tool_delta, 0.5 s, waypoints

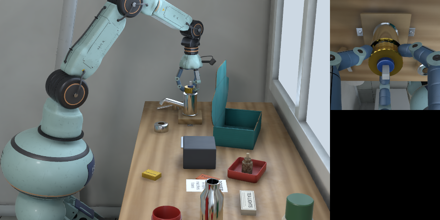R 108 610 2113, 0 100 1, -53 1 -85, 43, tips 0 -28 145, 26 15 145, -27 15 146. Base. Camera 749, 0 32 95, 100 0 0

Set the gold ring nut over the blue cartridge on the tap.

R500501502500500513518t500490501i507505501m492505501 B500501500
